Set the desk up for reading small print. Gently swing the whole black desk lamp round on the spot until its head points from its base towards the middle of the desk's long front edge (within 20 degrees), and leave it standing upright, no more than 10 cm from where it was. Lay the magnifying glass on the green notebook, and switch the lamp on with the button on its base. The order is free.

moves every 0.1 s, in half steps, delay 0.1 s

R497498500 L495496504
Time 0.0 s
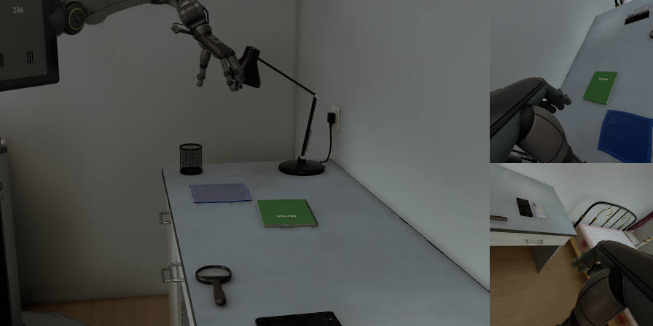C515 R370592532500600500582500443114t518487647i525624648m505625649r485625645l467623622e279579573 L473579768500600500418500557114t518513647i525376648m505376649r485375645l467377622e416504860

L502504507501496498500t500497501i500504501m500504500r500504500l500503501
L512516511500492497500t500493501i500507501m500507500r500507500l500505503
L522532514501486496500t500490501m500505500r500505500l500507504
L532542514502482494500t500495500i500504500m500505500r500505500
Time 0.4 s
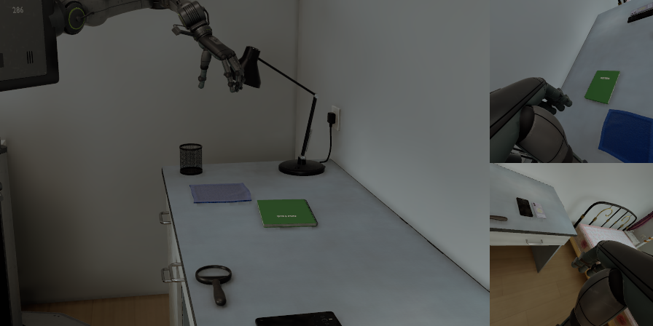C515 R370592532500600500582500443114t518487647i525624648m505625649r485625645l467623622e279579573 L475582769501600500416501554106t518505648i525383650m505381649r485381645l466382625e417514861

L537548510504478495500t500497500i500504500m500505500r500505500l500501501
L541554508506476495500t500491501i500505501l501500500
L544558505509474494500t500499500i500501500m500502500r500502500
L546562502509472494500t500493501i500502500m500502500l500501500
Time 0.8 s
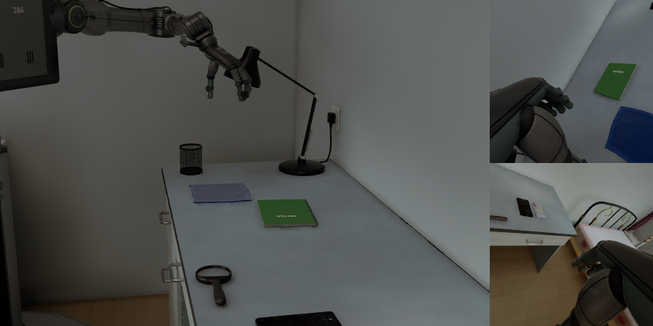C515 R370592532500600500582500443114t518487647i525624648m505625649r485625645l467623622e279579573 L483591771503600503409502542094t518498649i525387650m505386649r485385645l467384626e419544858

L550566500512468494500t500504499i500499499m500499500
L556570499514466495500m499500500
L559574501515462496500m500499500
L562578504517460498500m500501500
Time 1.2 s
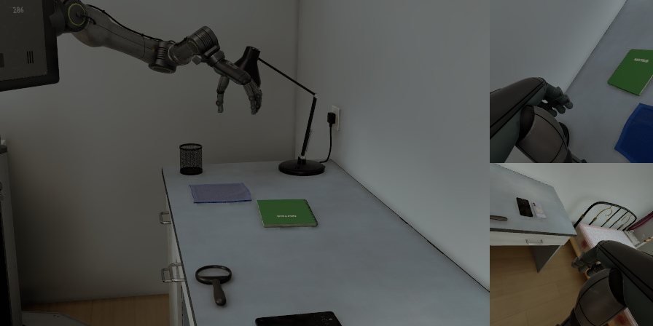C515 R370592532500600500582500443114t518487647i525624648m505625649r485625645l467623622e279579573 L492603771504599511403502523098t518502648i525387649m504386649r485385645l468389628e422573844

L562582511517458498500
L560582520518458496500
L560582530518458496500
L559582539518458496500
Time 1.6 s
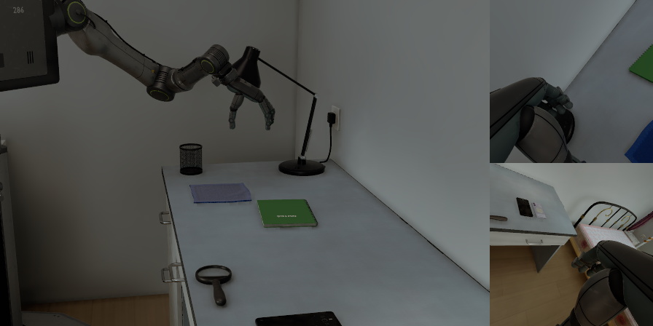C515 R370592532500600500582500443114t518487647i525624648m505625649r485625645l467623622e278579573 L503617774501598520400501499098t518502648i525386649m505387649r485385645l468389628e422591825

L561582545518458496500
L561582553518458496500
L561582558516456495500
L561582563516456495500
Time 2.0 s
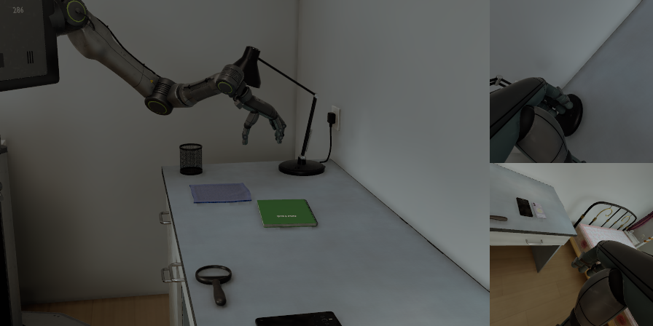C515 R370592532500600500582500443114t518487647i525624648m505625649r485625645l467623622e278579573 L514631782495596529403503474098t518502648i525386649m505387649r485385645l468389628e424598812

L559580564516458495500
L557576567516460495500
L549564564514466495500
L538550553509474494500
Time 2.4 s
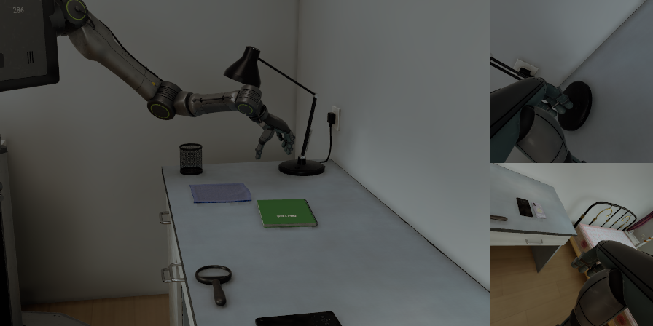C515 R370592532500600500582500443114t518487647i525624648m505625649r485625645l467623622e278579573 L523645793489593535413507452098t518502648i525386649m505387649r485385645l468389628e428598801

L526530539506482495500
L512514524
hold
hold
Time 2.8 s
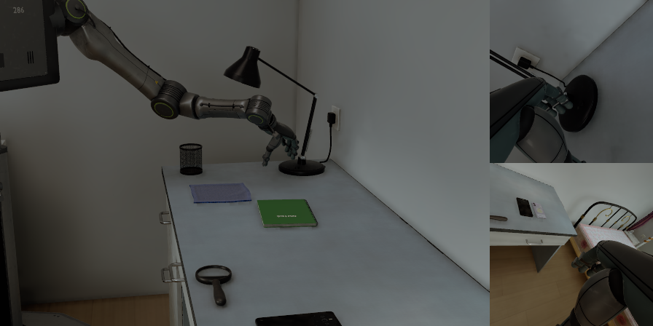C515 R370592532500600500582500443114t518487647i525624648m505625649r485625645l467623622e278579573 L526649798487592536417510445098t518502648i525386649m505387649r485385645l468389628e431597798

hold
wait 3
L498496503
hold
hold
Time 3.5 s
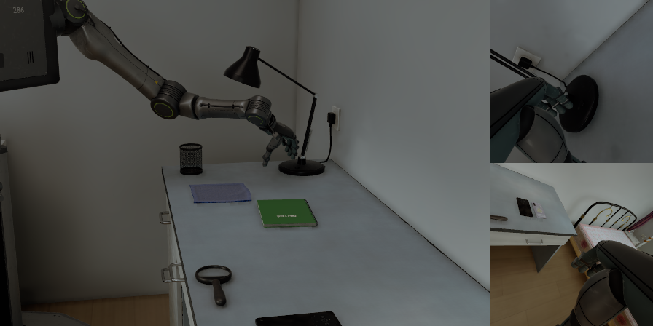C515 R370592532500600500582500443114t518487647i525624648m505625649r485625645l467623622e278579573 L526649798488592537417511446098t518502648i525386649m505387649r485385645l468389628e431597798

L499496502
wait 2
L508504506
L517514510
L522524511
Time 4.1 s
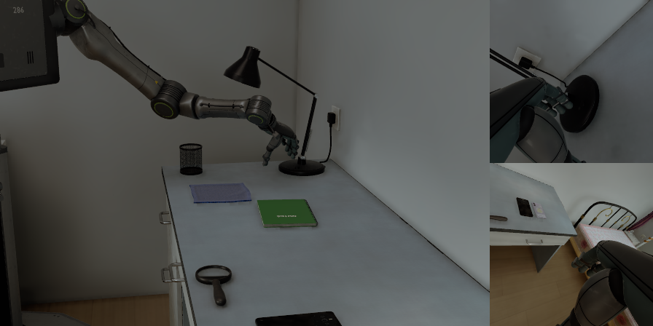C515 R370592532500600500582500443114t518487647i525624648m505625649r485625645l467623622e278579573 L527649799488592537417511446098t518502648i525386649m505387649r485385645l468389628e432596797

L520530510
L512530507
L505528504
L499526502
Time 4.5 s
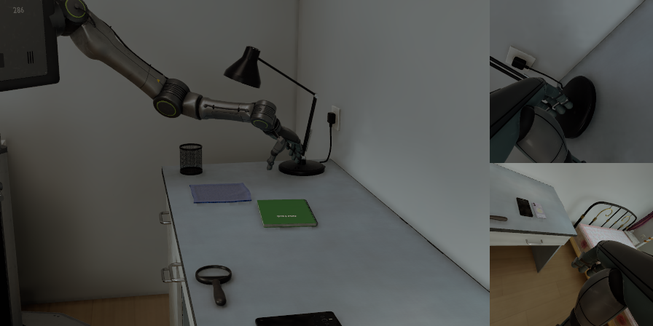C515 R370592532500600500582500443114t518487647i525624648m505625649r485625645l467623622e278579573 L531654800487592537417510445098t518502648i525386649m505387649r485385645l468389628e433595794

L497522500
L497514500
L497508500
L499490502
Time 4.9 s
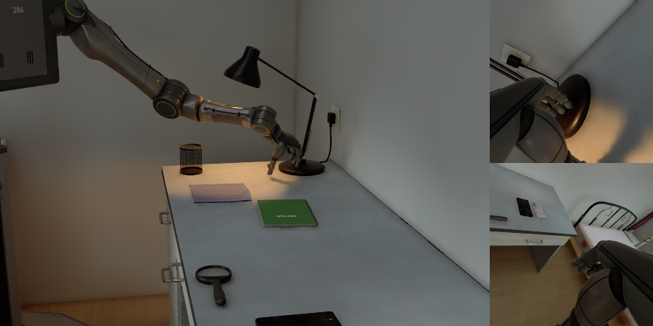C515 R370592532500600500582500443114t518487647i525624648m505625649r485625645l467623622e278578573 L531657800488592537417511446099t518502648i524385649m505387649r485385645l468389628e433595793

L496474499i501502501
L484454485
L470442467
L454440448
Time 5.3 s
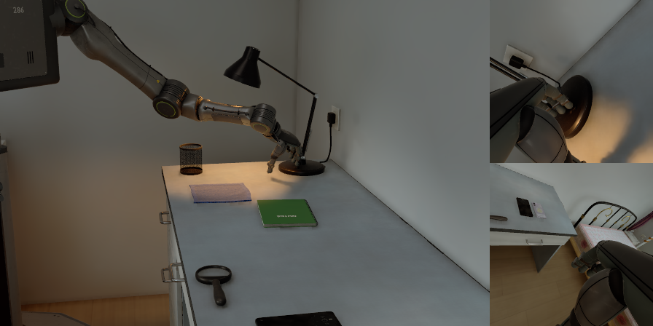C515 R370592532500600500582500443114t518487647i525624648m505625649r485625645l467623622e278579573 L530653799488592537417511446098t518502648i525387650m505387649r485385645l468389628e432596795

L445450437i500500499
L450464443
L461476456i500499500
L476486475
